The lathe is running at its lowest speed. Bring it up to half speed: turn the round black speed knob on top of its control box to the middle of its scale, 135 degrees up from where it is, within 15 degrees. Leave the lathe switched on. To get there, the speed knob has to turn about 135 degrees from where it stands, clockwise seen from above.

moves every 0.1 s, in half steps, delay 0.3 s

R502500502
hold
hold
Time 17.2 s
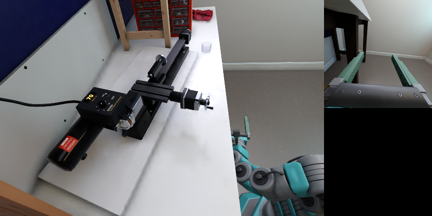C547 R566678383524507597597493476080e589633293

hold
R500500500
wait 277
R514488500500500500476
R526474499
R538458495500498502500e574486500
R546446493500494502500e600486507
R548436493500490504500e612490485
R546432493500486504500e619498479
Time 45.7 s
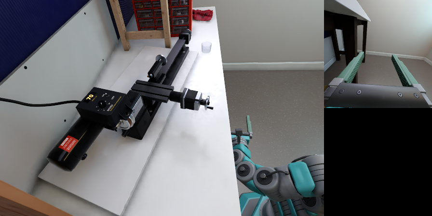C547 R569675383524507597597493476080e593632293

R534432495500480504500
R522438499500474506500
R510454500500478506500
R502470502502484504500
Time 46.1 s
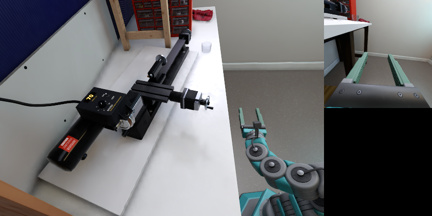C547 R579661381516508598599496484056e618630291

R496486502502490502500
hold
R500500502
hold
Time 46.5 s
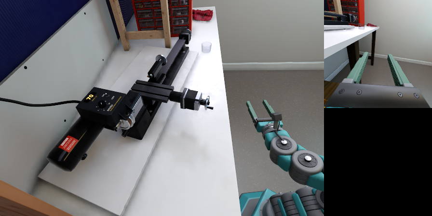C547 R582651380502508600600499498056e637632288

hold
hold
hold
hold
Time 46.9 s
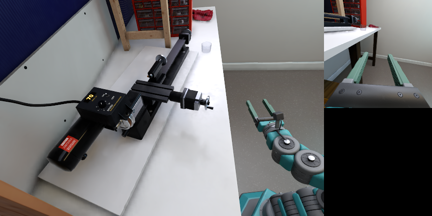C547 R582650380499508600600500501056e638632288

R498500504
hold
hold
hold
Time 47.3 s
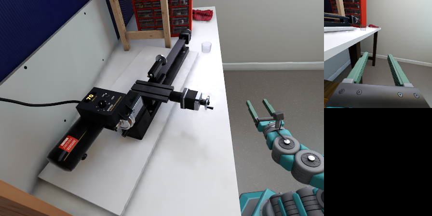C547 R582650380499508600600500501056e638632288

hold
R500492500e504490504
R500478500e504476504
R500464502e502464500
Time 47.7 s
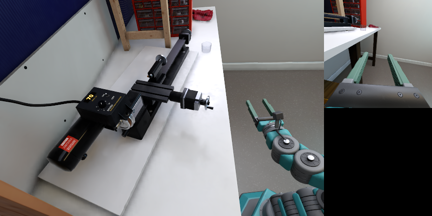C547 R582650381499508600600500501056e637632288

R500452502e502458498
R500450502e502456498
R498454502e500456500
R498456502e500458500
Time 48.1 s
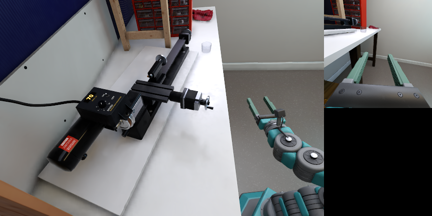C547 R582645380498508600600500501056e638627288

R500460502e500460500
R500462502e502460500
R500460502e500458500
R500460502e500458498
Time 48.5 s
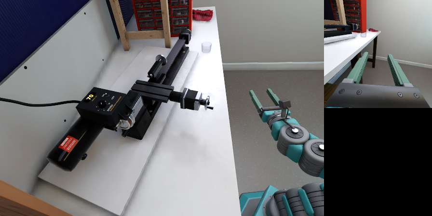C547 R582634380499508600600500501056e638617288

R498466502e500460500
R498478502e500468502
Re500486500
hold
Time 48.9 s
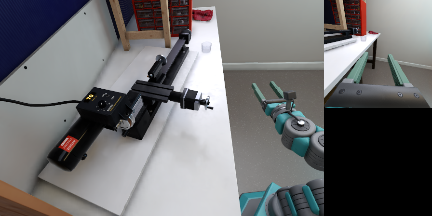C547 R582625380499508600600500501056e638608288

hold
hold
hold
hold
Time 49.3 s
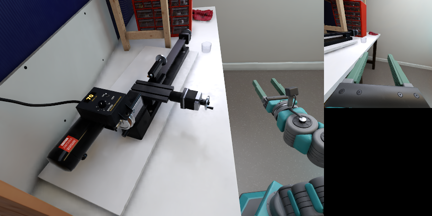C547 R582623380499508600600500501056e638604288

hold
hold
hold
hold
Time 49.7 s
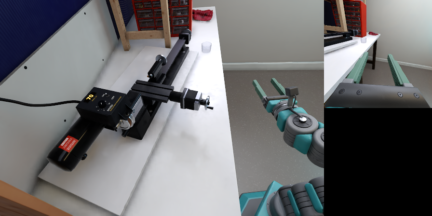C547 R582623380499508600600500501056e638604288

hold
hold
hold
hold
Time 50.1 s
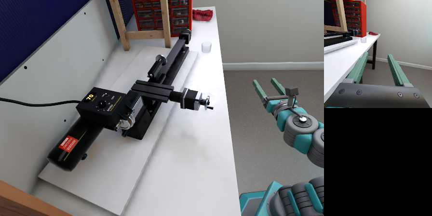C547 R582623380499508600600500501056e638604288

hold
hold
hold
hold
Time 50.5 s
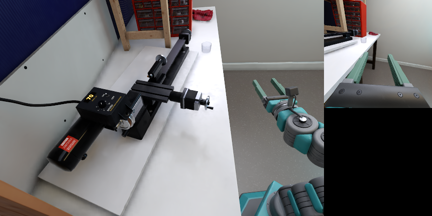C547 R582623380499508600600500501056e638604288

hold
hold
hold
hold
